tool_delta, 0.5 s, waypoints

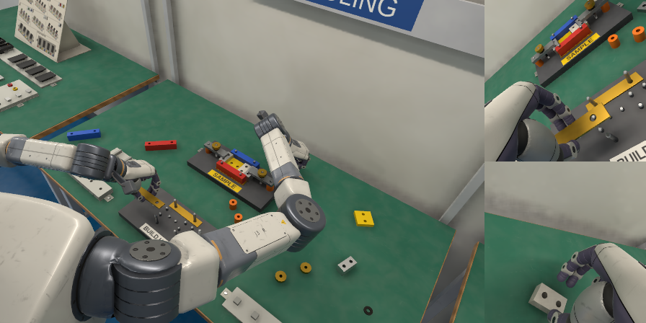R 197 782 775, 0 100 0, 95 0 32, 37, tips 15 21 124, 24 73 125, 6 73 125, -10 40 66, -22 39 59. L -235 718 585, 0 100 0, -62 0 -78, 18, tips 15 -31 124, 23 -64 125, 6 -64 126, -10 -42 56, -22 -41 52. Base. Camera 832, 3 70 71, 100 -4 0

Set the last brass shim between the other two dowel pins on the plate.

R500500500500500500501t500499500i500500500m500500500r500500500l500500500 L574511532500500500485t501488497i499505498m500506498r500500500l501501501 B500500500
